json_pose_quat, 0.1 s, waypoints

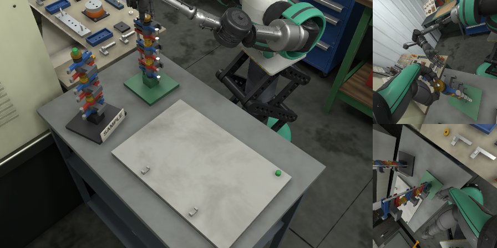R 405 -237 246, -2 99 -17, 40 -14 -90, 96, tips 15 -12 123, 21 106 124, 4 106 125, -13 107 122, -28 104 102. L 504 -91 337, 0 -1 -100, 44 90 -1, 21, tips 10 -29 123, 24 -68 125, 6 -61 124, -10 -43 56, -22 -42 51. Base. Camera 918 925 1079, -31 -55 -77, -86 50 -1
{"right": {"position": [0.405, -0.237, 0.246], "rotation": [0.633, -0.746, -0.163, -0.125], "gripper": 0.096, "thumb": [0.015, -0.012, 0.123], "index": [0.021, 0.106, 0.124], "middle": [0.004, 0.106, 0.125], "ring": [-0.013, 0.107, 0.122], "little": [-0.028, 0.104, 0.102]}, "left": {"position": [0.504, -0.091, 0.337], "rotation": [0.003, 0.224, 0.975, -0.004], "gripper": 0.021, "thumb": [0.010, -0.029, 0.123], "index": [0.024, -0.068, 0.125], "middle": [0.006, -0.061, 0.124], "ring": [-0.010, -0.043, 0.056], "little": [-0.022, -0.042, 0.051]}, "base": [0.000, 0.000, 0.000]}

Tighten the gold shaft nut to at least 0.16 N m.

{"right": {"position": [0.404, -0.236, 0.247], "rotation": [0.633, -0.746, -0.163, -0.126]}, "left": {"position": [0.499, -0.093, 0.338], "rotation": [0.002, 0.223, 0.975, -0.003], "gripper": 0.014, "thumb": [0.010, -0.031, 0.123], "index": [0.024, -0.067, 0.125], "middle": [0.006, -0.060, 0.123], "little": [-0.021, -0.041, 0.051]}, "base": [0.000, 0.000, 0.001]}
